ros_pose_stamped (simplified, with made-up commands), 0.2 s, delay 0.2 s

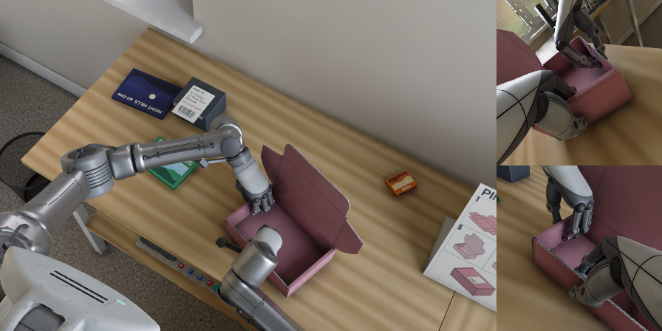R 496 -28 41, -9 22 -97, 99 -7 -11, 0, tips 16 37 134, 24 55 134, 7 52 132, -11 48 129. L 609 43 32, -3 -9 -100, 30 95 -9, 3, tips 18 -44 132, 26 -63 134, 6 -64 133, -12 -65 130. Base. Camera 57 -236 1323, 44 24 -87, 52 -86 3
right_pose: {position: {x: 0.4959, y: -0.0280, z: 0.0409}, orientation: {x: -0.730, y: -0.673, z: -0.040, w: 0.110}}
right_gripper: {position: 0.0003}
right_thumb: {thumb_x: 0.0163, thumb_y: 0.0370, thumb_z: 0.1344}
right_index: {index_x: 0.0240, index_y: 0.0550, index_z: 0.1343}
right_middle: {middle_x: 0.0073, middle_y: 0.0519, middle_z: 0.1324}
right_ring: {ring_x: -0.0114, ring_y: 0.0479, ring_z: 0.1285}
left_pose: {position: {x: 0.6093, y: 0.0428, z: 0.0320}, orientation: {x: -0.151, y: -0.988, z: 0.045, w: 0.010}}
left_gripper: {position: 0.0033}
left_thumb: {thumb_x: 0.0177, thumb_y: -0.0443, thumb_z: 0.1320}
left_index: {index_x: 0.0263, index_y: -0.0633, index_z: 0.1339}
left_middle: {middle_x: 0.0062, middle_y: -0.0644, middle_z: 0.1331}
left_ring: {ring_x: -0.0116, ring_y: -0.0653, ring_z: 0.1304}
base: {forward: 0.0000, left: 0.0000, turn_left: 0.000}

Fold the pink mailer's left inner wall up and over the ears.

right_pose: {position: {x: 0.4988, y: -0.0168, z: 0.0821}, orientation: {x: -0.716, y: -0.689, z: -0.049, w: 0.100}}
right_gripper: {position: 0.0086}
right_thumb: {thumb_x: 0.0157, thumb_y: 0.0324, thumb_z: 0.1334}
right_index: {index_x: 0.0241, index_y: 0.0614, index_z: 0.1340}
right_middle: {middle_x: 0.0083, middle_y: 0.0603, middle_z: 0.1330}
right_ring: {ring_x: -0.0114, ring_y: 0.0561, ring_z: 0.1290}
left_pose: {position: {x: 0.6078, y: 0.0412, z: 0.0333}, orientation: {x: -0.154, y: -0.988, z: -0.032, w: -0.005}}
left_gripper: {position: 0.0000}
left_thumb: {thumb_x: 0.0137, thumb_y: -0.0763, thumb_z: 0.1140}
left_index: {index_x: 0.0225, index_y: -0.0453, index_z: 0.1261}
left_middle: {middle_x: 0.0060, middle_y: -0.0563, middle_z: 0.1297}
left_ring: {ring_x: -0.0106, ring_y: -0.0609, ring_z: 0.1294}
